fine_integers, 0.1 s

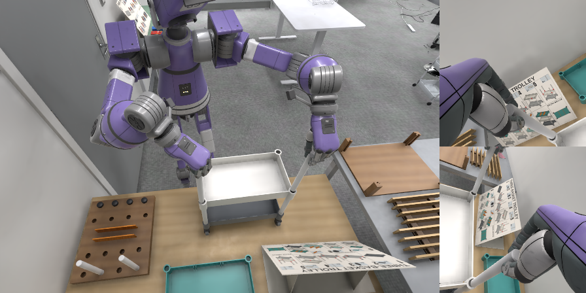R 538 -46 477, 0 -1 -100, 64 77 0, 5, tips 16 33 124, 15 61 125, 7 45 63, -10 43 55. L 588 278 477, 0 0 -100, -99 17 0, 6, tips 16 -32 124, 16 -60 125, 6 -45 62, -10 -43 56. Base. Camera 871 -79 989, -61 18 -77, 28 96 0
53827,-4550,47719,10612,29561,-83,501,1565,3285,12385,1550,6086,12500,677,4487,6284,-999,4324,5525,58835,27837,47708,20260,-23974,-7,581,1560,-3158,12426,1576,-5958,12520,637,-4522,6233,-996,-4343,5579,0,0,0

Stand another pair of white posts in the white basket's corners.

53812,-4504,47635,10610,29556,-75,0,1664,4773,11892,1778,4688,12000,673,4500,6294,-998,4328,5517,58821,27876,47626,20263,-23980,0,0,1664,-4749,11932,1852,-4383,11966,633,-4525,6227,-995,-4351,5582,3,-19,-2
